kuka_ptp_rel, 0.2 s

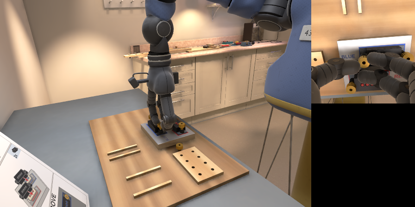R joints 120 35 -121 131 -65 10 -83, 571 -143 55, 0 0 -100, -7 -100 0, 2, tips 0 -16 158, 15 15 160, -15 2 156. Torso joints 608. Camera 749 333 319, -30 -89 -36, -94 34 -6

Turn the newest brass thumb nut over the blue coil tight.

PTP_REL {A1 -0.50, A2 -0.03, A3 0.80, A4 0.14, A5 -0.71, A6 -0.39, A7 20.88}
GRIP(0.0)
